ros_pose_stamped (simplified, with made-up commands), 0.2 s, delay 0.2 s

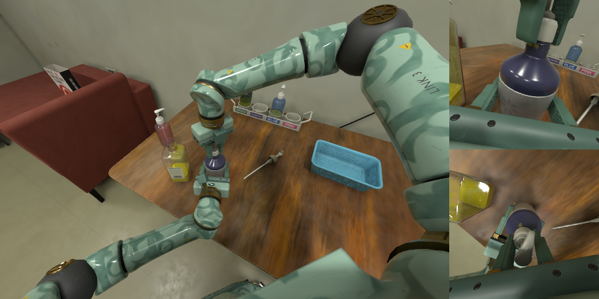R 506 -117 159, 0 0 -100, 26 -96 0, 29. L 515 -120 71, 90 -42 -13, -42 -91 -1, 72. Base. Head -20 48. Camera 167 -27 556, 63 -23 -74, -34 -94 0
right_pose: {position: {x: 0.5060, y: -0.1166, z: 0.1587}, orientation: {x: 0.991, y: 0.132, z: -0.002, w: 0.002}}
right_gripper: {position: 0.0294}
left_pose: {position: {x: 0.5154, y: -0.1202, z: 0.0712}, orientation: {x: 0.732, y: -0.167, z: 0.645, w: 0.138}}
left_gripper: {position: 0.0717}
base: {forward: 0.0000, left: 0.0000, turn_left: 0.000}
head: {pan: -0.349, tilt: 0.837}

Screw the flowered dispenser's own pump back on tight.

right_pose: {position: {x: 0.5075, y: -0.1196, z: 0.1562}, orientation: {x: 0.991, y: 0.132, z: -0.002, w: 0.002}}
right_gripper: {position: 0.0238}
left_pose: {position: {x: 0.5154, y: -0.1205, z: 0.0713}, orientation: {x: 0.732, y: -0.169, z: 0.646, w: 0.137}}
left_gripper: {position: 0.0658}
base: {forward: -0.0001, left: -0.0001, turn_left: 0.000}
head: {pan: -0.347, tilt: 0.837}
